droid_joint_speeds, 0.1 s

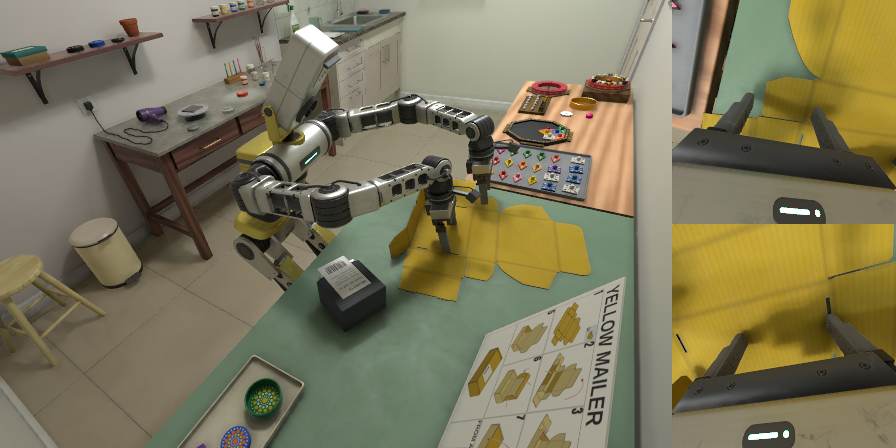R joints 101 12 -98 72 90 -79 55, 558 -25 17, 26 2 -97, 10 -100 0, 110. L joints 100 27 -94 63 91 -82 41, 614 184 35, 24 -4 -97, 8 -99 6, 80. Torso joints 235. Base. Camera 680 -802 672, -42 66 -62, 88 47 -10

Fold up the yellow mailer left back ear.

[0.00, 0.00, 0.00, 0.00, 0.00, 0.00, 0.00, 0.00, 0.00, 0.00, 0.00, 0.00, 0.00, 0.00, 0.00, 0.27, 0.000, 0.000, 0.000, 0.00]
